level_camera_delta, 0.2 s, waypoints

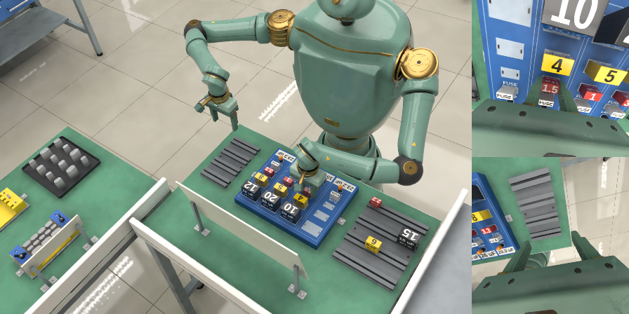R -180 1168 1143, 1 100 0, -79 0 62, 80. L 87 1282 899, 0 100 0, -78 0 62, 31. Base. Camera 1333, -9 76 64, 99 12 0

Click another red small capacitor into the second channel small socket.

R500500499501500500500 L501501500500499500506 B500500500
